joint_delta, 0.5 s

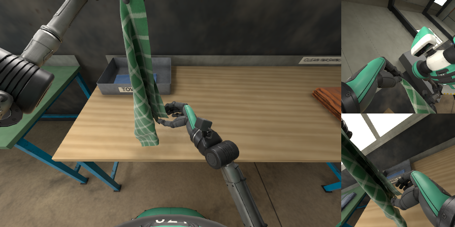R joints -15 6 -23 135 13 -39 56, 407 23 227, 33 87 -36, 95 -29 14, 36, tips 15 21 125, 21 72 125, 4 73 125, -12 73 122, -28 74 109. L joints 87 18 -47 47 164 -115 -61, 433 82 529, -64 -56 -53, 40 34 -85, 0, tips 14 -47 124, 22 -51 126, 6 -49 125, -13 -47 122, -27 -49 109. Torso joints 314. Base. Head 0 45. Camera 107 0 568, 67 0 -74, 0 -100 0

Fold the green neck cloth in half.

R498502501502501501500490t500506500i500495500m500495500r500494500l500495500 Lt506466479i496523489m499509495r500500500l499499501 B500500500
